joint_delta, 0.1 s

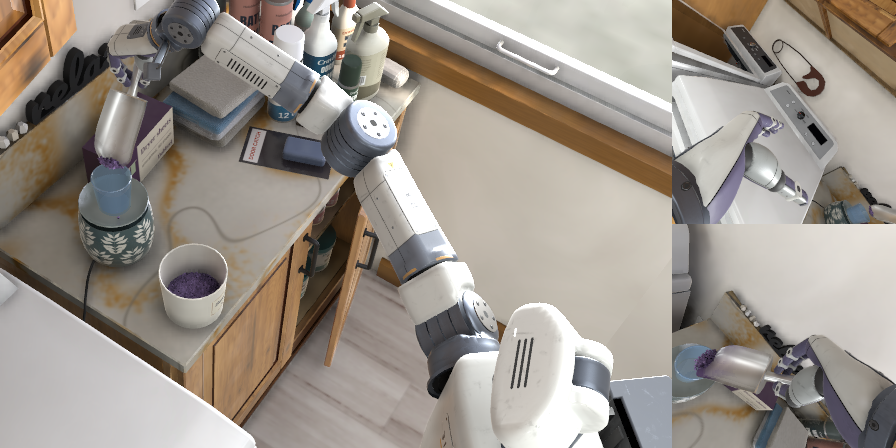R joints -48 110 69 46 79 -72 -3, 526 -759 347, -2 -17 -99, 88 -46 6, 10, tips 15 34 124, 24 57 126, 7 60 125, -10 43 55, -22 42 51. L joints 46 16 -31 140 21 -87 115, 483 -7 353, 35 -91 -20, -93 -37 5, 96, tips 15 12 123, 21 -106 124, 4 -106 125, -13 -107 122, -28 -104 102. Torso joints 660. Base. Camera 479 359 1387, -19 -59 -79, -98 16 12

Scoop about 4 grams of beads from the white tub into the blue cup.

R501500500500500500500490t502520492i499490496m499491496r500500500l501500501 B500500500
